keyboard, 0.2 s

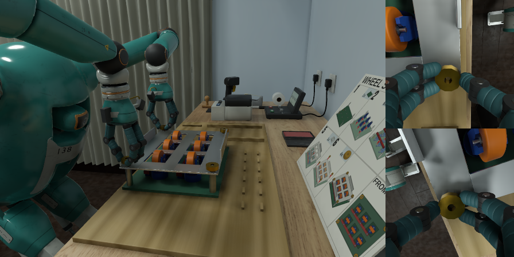R -172 236 562, 1 100 3, 88 0 -48, 19, tips 0 -18 145, 12 19 146, -12 17 146. L -111 235 836, 2 100 1, -94 2 33, 18, tips 0 18 145, 12 -17 146, -12 -17 146. Base. Camera 1083, -1 29 96, 100 4 0

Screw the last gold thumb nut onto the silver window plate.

R> w1 e25 x15 L> w1 e25 x15
